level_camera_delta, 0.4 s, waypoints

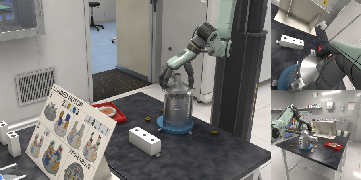R 187 549 1381, 0 100 1, -99 0 -16, 99, tips 19 -2 149, 28 116 150, 5 117 150, -16 111 145. Base. Camera 749, 0 38 92, 100 0 0

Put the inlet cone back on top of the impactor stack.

R500502500499500500485t501528501i499484502m500490500r500500500 B500500500
